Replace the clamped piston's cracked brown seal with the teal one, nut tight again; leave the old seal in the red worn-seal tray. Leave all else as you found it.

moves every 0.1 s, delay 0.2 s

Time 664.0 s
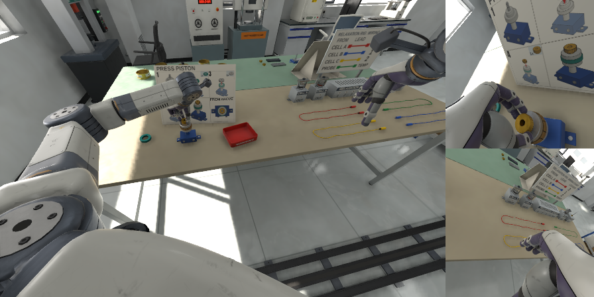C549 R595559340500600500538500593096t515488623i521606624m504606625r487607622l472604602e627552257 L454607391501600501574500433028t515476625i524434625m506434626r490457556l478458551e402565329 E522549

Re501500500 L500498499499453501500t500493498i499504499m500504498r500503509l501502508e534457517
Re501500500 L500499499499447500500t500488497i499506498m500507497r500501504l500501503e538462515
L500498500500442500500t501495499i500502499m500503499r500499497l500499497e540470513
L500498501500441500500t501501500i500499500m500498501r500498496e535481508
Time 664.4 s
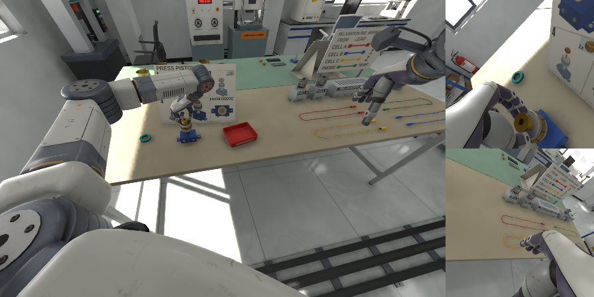C549 R595559340500600500538500593096t515488623i521606624m504606625r487607622l472604602e627552257 L455608390500600500600500505025t515474624i524434625m506434625r490460564l479461558e417553337 E522549

L500498501500453500500t501504500i500497500m500496501e526490505
L500498500500475500500t501505500i500495500m500494500r500500498l500500499
Lt501505500i500494500m500494500r500501500l500500501
Lt500503500m500496500r500501503
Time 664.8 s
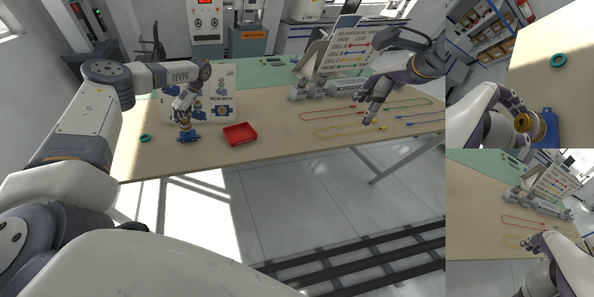C549 R595558340500600500538500593096t515488623i521606624m504606625r487607622l472604602e626552257 L454607391499600501575500566028t515475624i524432625m506432626r490458560l479460555e430544341 E522549

Lt500501500i500498500m500499500r500501505l501501503
Ll501501503
hold
L500500500500512499500r500500502l500500502e498490499
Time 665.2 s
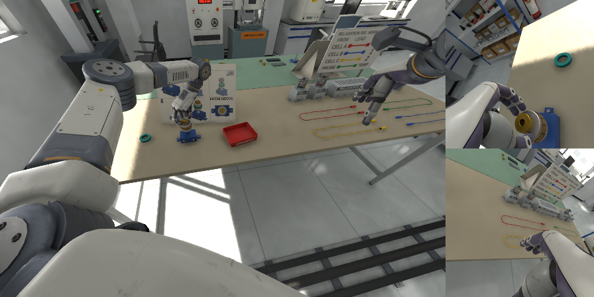C549 R595558340500600500538500593096t515488623i521606624m504606625r487607622l472604602e626552258 L455606391499600500571500571038t515480624i524427625m506427626r490460564l479461557e431543341 E522549

L500500500500534499500e491481496
L500500500500552500500
L499500499500559501500e473481489
L500500500500560500500
